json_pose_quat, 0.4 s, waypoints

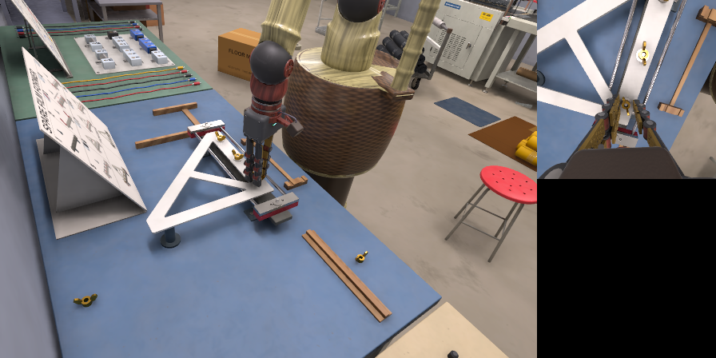R 421 280 90, -1 -2 -100, -85 -52 2, 26. Base. Camera 702 879 605, -36 -69 -63, -92 38 11
{"arm": {"position": [0.421, 0.280, 0.090], "rotation": [0.010, 0.873, -0.487, 0.002], "gripper": 0.026}, "base": [0.000, 0.000, 0.000]}

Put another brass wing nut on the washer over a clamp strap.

{"arm": {"position": [0.396, 0.320, 0.129], "rotation": [0.008, 0.897, -0.442, 0.002], "gripper": 0.031}, "base": [0.000, 0.001, 0.000]}
